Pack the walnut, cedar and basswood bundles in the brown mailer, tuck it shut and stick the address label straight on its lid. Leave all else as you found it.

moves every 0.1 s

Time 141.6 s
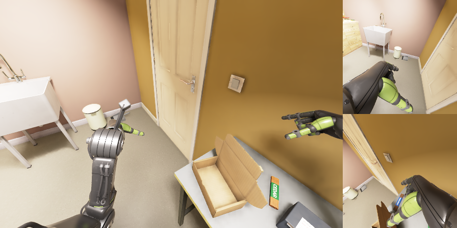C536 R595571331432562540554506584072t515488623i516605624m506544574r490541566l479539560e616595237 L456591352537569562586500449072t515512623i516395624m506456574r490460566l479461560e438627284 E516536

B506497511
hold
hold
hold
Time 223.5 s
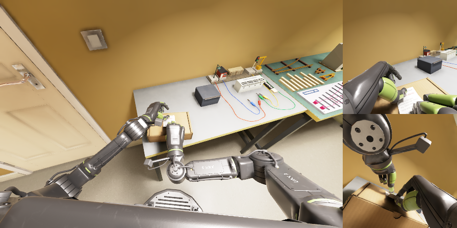C552 R498632336494562578506422562000t516540624i517552625m507545565r490542557l478541552e574610280 L493633356560573534506538408014t516473624i515431625m506457574r490460566l479461560e410620265 E505552

Lt499503501
Rt501503499i501495499 Lt498504501
Rt500501500i500498500 Lt498505501
Rt500499500i500501500
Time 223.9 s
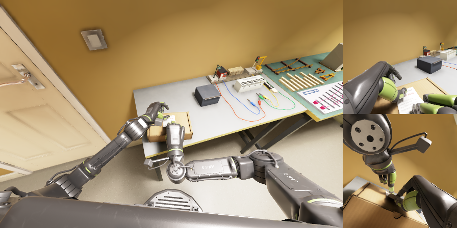C552 R498632336494562578506422562000t515540624i517552626m507545565r490542557l478541552e574610280 L493633356560573534506538408014t516473624i515431625m506457574r490460566l479461560e410620265 E505552

Rt500497500i499504499 Lt498506501
Rt500495500i499507500
Rt500493500i499508500m500498503r500499504l500498502 Lt497507501
Rt500492500m500500504l501498503
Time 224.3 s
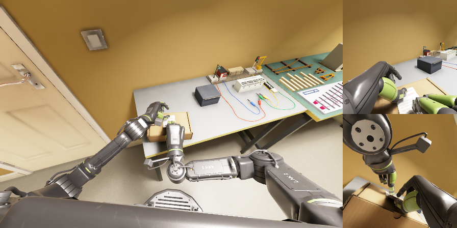C552 R498632336494562578506422562001t515535624i516558625m507545565r490542558l478541553e574610280 L493633356560573534506538408014t516473624i515431625m506457574r490460566l479461560e410620266 E505552

Rt500494500m500501505r500499503l501498503 Lt497507501
Rt500495500m500500505r500498504l500500505 Lt497508501
Rm499499505l500500504
Rt500497501r500499503
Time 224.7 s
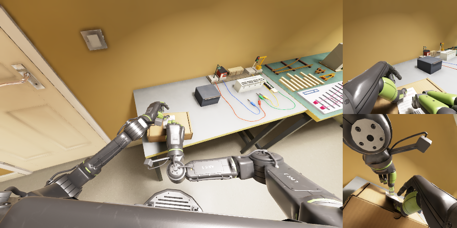C552 R498632336494562579506422562007t515531624i516561625m507544572r490540563l478539558e574610280 L493633356560573534506538408015t516474624i515431625m506457574r490460566l479461560e410620265 E505552

Rt500498501r500500502 Lt497508501
Rm500500501l500500501
R501500498m500500501r500501502 Lt496509501
R501498495
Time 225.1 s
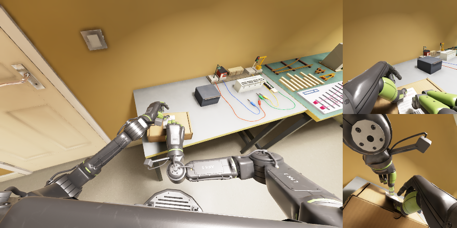C552 R498632336494562578506422562006t515531624i516561625m506544574r490540565l478539559e574610280 L493633356560573534506538408015t516474624i515431625m506457574r490460566l479461560e410620265 E505552

R503496490t500498501 L500501498
R506495482l501500500
R510495476t499500500
R512497475t500503500e511501492 Lt494503500
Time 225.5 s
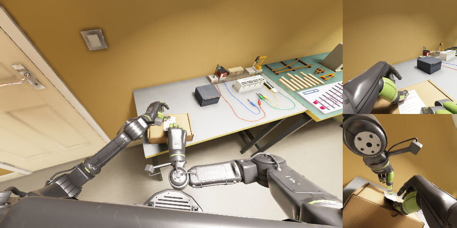C552 R500631329494562578506422562008t515529625i516561625m506544574r490540566l479539560e577611277 L493632355560573533506537407021t517480625i515431625m506457574r490460566l479461560e410620266 E505552

R512500479e510500493 Lt494502500
R510507485 Lt494501499
R508512490t500502499
R506514497 Lt494500499
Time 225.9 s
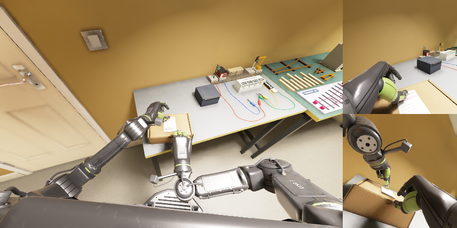C552 R504634322494562578506422562005t515532625i516561625m506544574r490540566l479539560e580612274 L493633356560573533506537407020t516479625i515431625m506457574r490460566l479461560e410620266 E505552

R503513504 Lt493500500
R500508510 Lt493499500
R499503512
R499500508 L500503498t494499500
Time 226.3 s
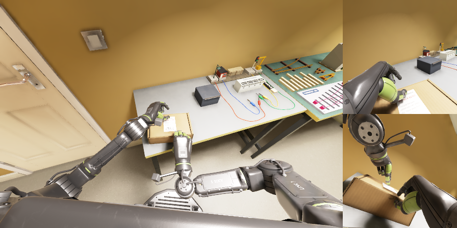C552 R505638325494562579506422562004t515533624i516561625m506544574r490540566l479539560e581612274 L493633356560573533506537407016t514475624i515431625m506457574r490460566l479461560e410620266 E505552

L502502494
L502502490
L501501487t498506501
Rt501500501 L501501485t499507501
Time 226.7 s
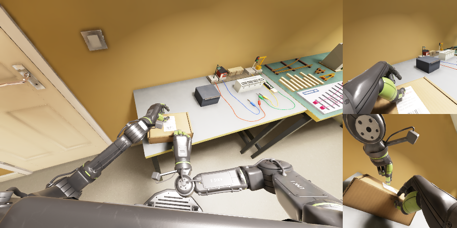C552 R505638326494562578506422562004t515533624i516561625m506544574r490540566l479539560e580612274 L493633352560573534506538408012t512471624i515431625m506457574r490460566l479461560e410621263 E505552

L501501484t500508501
L501501483t500509501
L501501483t500509501
L501502483
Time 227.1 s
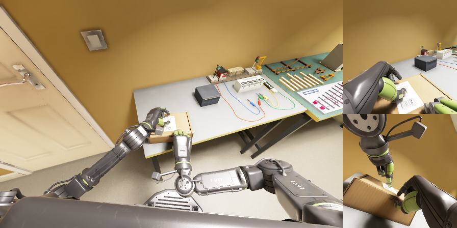C552 R505638326494562578506422562005t515532625i516561625m506544574r490540566l479539560e581612274 L494633346560573534506538408014t514473624i515431625m506457574r490460566l479461560e410622257 E505552

L501502483t499509501e498502488
L501501483t499509501e498501488
Rt501501499 L501501484e499501488
L501502486e499501488
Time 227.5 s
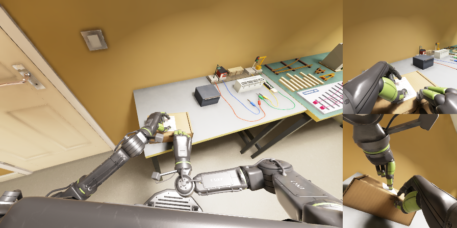C552 R505638326494562578506422562005t515532625i516561625m506544574r490540566l479539560e581612274 L494633339560573534506538408017t516476624i515431625m506457574r490460566l479461560e409622252 E505552

L501501487e499501490
L500497491e499500495
R501499499 L499491496t497507500e497498501
R503495492e503498500 L494485498t498502500e492495504
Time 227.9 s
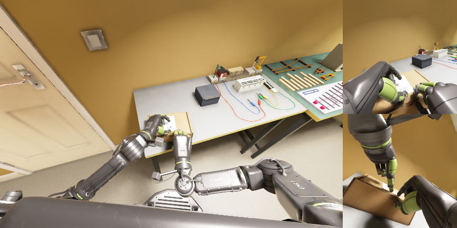C552 R505638326494562578506422562004t515533624i516561625m506544574r490540566l479539560e581612274 L494631336560573533506537407023t514482625i515431625m506457574r490460566l479461560e409622250 E505552

R505493485t501500500e505499498 L490482498t501496499e488493504
R504494488 L492487498t502494500e491495503
Rt500500501 Lt502494500e496498501
Rt499500500
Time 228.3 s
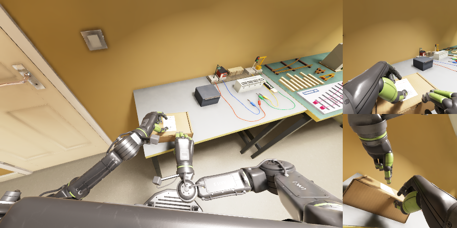C552 R506636322494562579506422562004t516533624i516561625m506544574r490540566l479539560e582612273 L491626335560573533506537407018t515477625i515431625m506457574r490460566l479461560e405620251 E505552

hold
hold
hold
R510496498t500488500i499512500 L490497498t500513500i500487501
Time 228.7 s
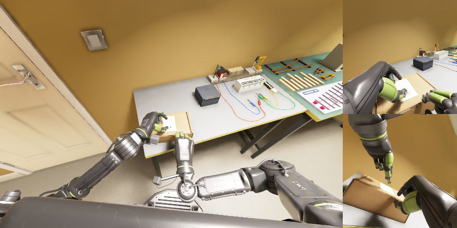C552 R506636321494562578506422562004t515533624i516561625m506544574r490540566l479539560e582612273 L491626335560573533506537407017t515476625i515431625m506457574r490460566l479461560e405620251 E505552

R521492496t500476500i499524500 L478496498t500515500i500485501
R534488494e533484494 L463494498i500487500
R544485493e542477491 L452493498
R549483493e547472485 L448492497
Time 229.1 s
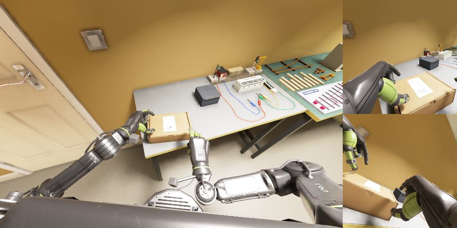C552 R522630319494562578505422562039t515510624i515584625m506544574r490540566l479539560e596605270 L473624335560573533506538408038t515490625i515416625m506457574r490460566l479461560e391611248 E505552

R547483493e544471482 L450492497
R538486494e534474484 L461493497
R527490497 L473495498
R513495498 L486497500
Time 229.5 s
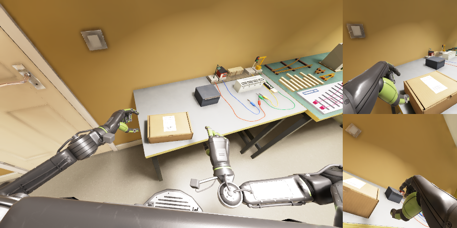C552 R537625317494562578506422562040t515509624i515584625m506544574r490540566l479539560e611594263 L457621335560573534506538408039t515490625i515416625m506457574r490460566l479461560e377595242 E505552

R504498499
hold
hold
R500500500
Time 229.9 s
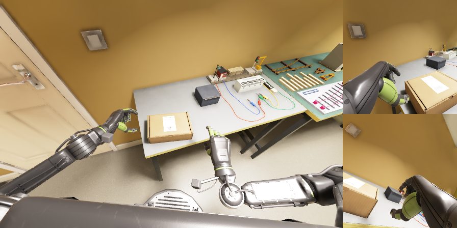C552 R537625317494562578506422562040t515509624i515584625m506544574r490540566l479539560e612593262 L457621335560573534506538408039t515490625i515416625m506457574r490460566l479461560e376594242 E505552

hold
L501499499
hold
L501499499
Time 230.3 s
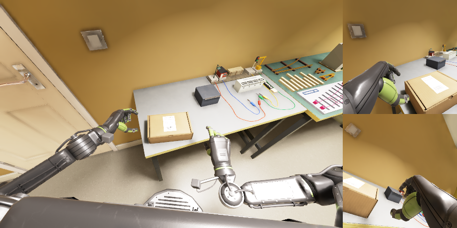C552 R537625317494562578506422562040t515509624i515584625m506544574r490540566l479539560e612593262 L457621335560573534506538408039t515490625i515416625m506457574r490460566l479461560e376594242 E505552

hold
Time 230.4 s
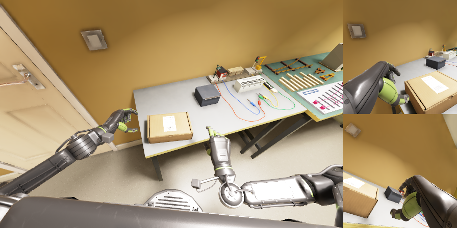C552 R537625317494562578506422562040t515509624i515584625m506544574r490540566l479539560e612593262 L457621335560573534506538408039t515490625i515416625m506457574r490460566l479461560e376594242 E505552

hold
hold
hold
hold
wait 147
done
